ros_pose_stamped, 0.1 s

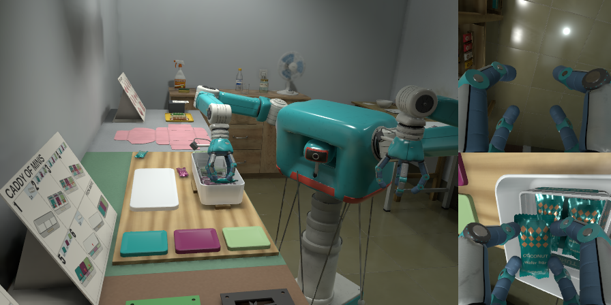R 517 -52 879, 20 38 -90, -92 -25 -31, 46, tips 0 -29 122, 31 0 123, 0 31 123, -31 0 123. L 335 443 990, 0 0 -100, -85 -52 0, 57, tips 0 35 123, 35 0 123, 0 -35 123, -35 0 123. Base. Camera 1209 865 1323, -59 -75 -30, -80 60 5
right_pose: {position: {x: 0.5166, y: -0.0517, z: 0.8789}, orientation: {x: -0.788, y: 0.574, z: 0.033, w: 0.218}}
right_gripper: {position: 0.0465}
right_thumb: {thumb_x: 0.0000, thumb_y: -0.0293, thumb_z: 0.1223}
right_index: {index_x: 0.0309, index_y: 0.0000, index_z: 0.1227}
right_middle: {middle_x: 0.0000, middle_y: 0.0306, middle_z: 0.1225}
right_ring: {ring_x: -0.0310, ring_y: 0.0000, ring_z: 0.1230}
left_pose: {position: {x: 0.3349, y: 0.4433, z: 0.9895}, orientation: {x: 0.872, y: -0.489, z: -0.002, w: 0.002}}
left_gripper: {position: 0.0566}
left_thumb: {thumb_x: 0.0000, thumb_y: 0.0349, thumb_z: 0.1231}
left_index: {index_x: 0.0350, index_y: 0.0000, index_z: 0.1230}
left_middle: {middle_x: 0.0000, middle_y: -0.0351, middle_z: 0.1229}
left_ring: {ring_x: -0.0353, ring_y: 0.0000, ring_z: 0.1234}
base: {forward: 0.0000, left: 0.0000, turn_left: 0.000}

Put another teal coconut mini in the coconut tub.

right_pose: {position: {x: 0.5179, y: -0.0526, z: 0.8780}, orientation: {x: -0.788, y: 0.575, z: 0.033, w: 0.219}}
right_gripper: {position: 0.0317}
right_thumb: {thumb_x: 0.0000, thumb_y: -0.0233, thumb_z: 0.1211}
right_index: {index_x: 0.0202, index_y: 0.0000, index_z: 0.1196}
right_middle: {middle_x: 0.0000, middle_y: 0.0200, middle_z: 0.1195}
right_ring: {ring_x: -0.0196, ring_y: 0.0000, ring_z: 0.1196}
left_gripper: {position: 0.0565}
left_thumb: {thumb_x: 0.0000, thumb_y: 0.0344, thumb_z: 0.1231}
left_index: {index_x: 0.0351, index_y: 0.0000, index_z: 0.1230}
left_middle: {middle_x: 0.0000, middle_y: -0.0355, middle_z: 0.1237}
left_ring: {ring_x: -0.0349, ring_y: 0.0000, ring_z: 0.1233}
